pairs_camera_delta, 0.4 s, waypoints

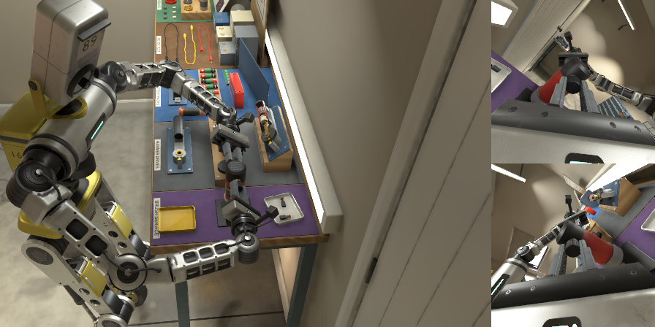R -22 68 1363, -12 -68 72, 64 50 58, 25. L -35 -7 1442, 13 68 -72, -80 -36 -48, 25. Base. Camera 1144, 4 -73 -68

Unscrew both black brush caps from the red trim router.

R: position x=+0 y=-1 z=-1 rotation rx=+6.1 ry=+33.7 rz=-35.9 grip=-25 | L: position x=-1 y=+0 z=+0 rotation rx=-6.4 ry=-33.5 rz=+36.2 grip=-25 | base forward=+0 left=+0 turn_left=+0.0
